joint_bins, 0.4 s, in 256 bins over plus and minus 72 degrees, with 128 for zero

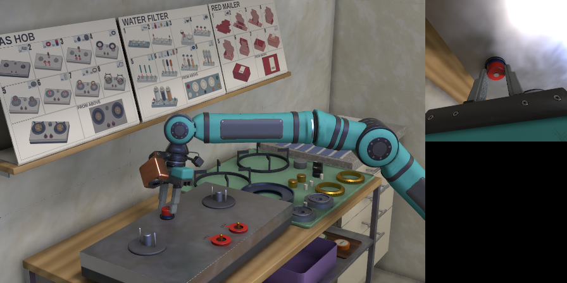R joints -35 38 50 10 81 -48, 850 605 112, 3 24 -97, -99 13 0, 31. Camera -75 1906 831, 49 -81 -31, -86 -51 0

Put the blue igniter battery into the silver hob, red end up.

128 128 129 128 127 128 49
